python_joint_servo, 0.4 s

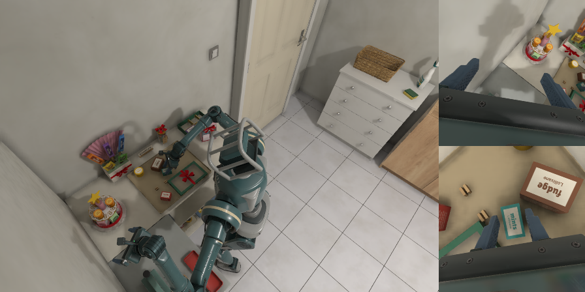R joints 84 37 -105 101 -117 46 35, 521 -83 51, 39 33 -86, 64 -76 0, 46. L joints -14 80 72 115 -92 101 18, 354 481 435, 74 3 -67, 5 -100 0, 110. Torso joints 383. Base. Camera -77 654 1494, 19 -57 -80, -94 -34 2
right.servo_j([1.461, 0.653, -1.836, 1.763, -2.034, 0.802, 0.608])
right.gripper.move(0.046)
left.servo_j([-0.245, 1.400, 1.253, 2.014, -1.606, 1.768, 0.315])
left.gripper.move(0.110)
torso.move(0.383)
base.move(0.000, 0.000, 0.000)

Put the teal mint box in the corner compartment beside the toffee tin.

right.gripper.move(0.031)
